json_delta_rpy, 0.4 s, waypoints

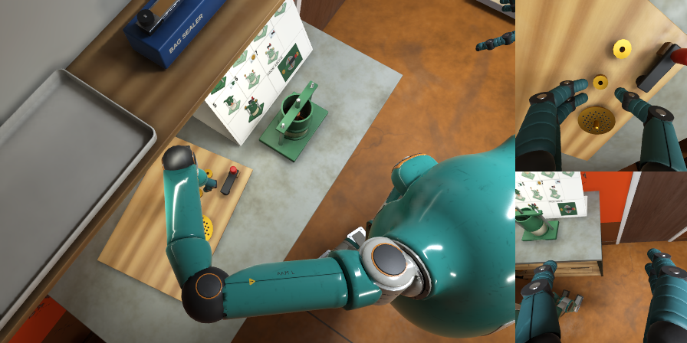R 319 -375 313, 66 25 -71, 35 -94 0, 126, tips 0 -75 146, 12 74 147, -12 74 147. L 478 433 63, 0 2 -100, -53 -85 -2, 38, tips 0 28 145, 12 -27 146, -12 -27 146. Base. Camera 159 435 1048, 25 -17 -95, -58 -81 -1

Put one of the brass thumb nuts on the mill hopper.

{"right": {"position": {"x": 0.0, "y": -0.3, "z": -0.2}, "thumb": {"thumb_x": 0.0, "thumb_y": 0.1, "thumb_z": 0.0}, "index": {"index_x": 0.0, "index_y": -0.1, "index_z": 0.0}, "middle": {"middle_x": 0.0, "middle_y": -0.1, "middle_z": 0.0}}, "left": {"position": {"x": 1.7, "y": -1.4, "z": -36.5}, "rotation": {"roll": 0.0, "pitch": -0.1, "yaw": 0.0}, "thumb": {"thumb_x": 0.0, "thumb_y": -0.2, "thumb_z": -0.4}, "index": {"index_x": 0.0, "index_y": 0.3, "index_z": 0.2}, "middle": {"middle_x": 0.0, "middle_y": -0.5, "middle_z": 0.1}}, "base": {"forward": 0.1, "left": 0.0, "turn_left": 0.0}}
